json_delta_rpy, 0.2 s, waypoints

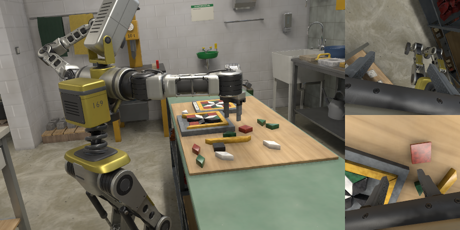R 441 -357 939, -1 1 -100, -23 -97 -1, 60. L 281 339 1179, 0 0 -100, 0 -100 0, 110. Base. Camera -665 -974 1368, 71 63 -31, 64 -76 -8

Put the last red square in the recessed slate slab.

{"right": {"position": {"x": 12.0, "y": -39.4, "z": -5.0}, "rotation": {"roll": -0.6, "pitch": -0.3, "yaw": -3.5}}}
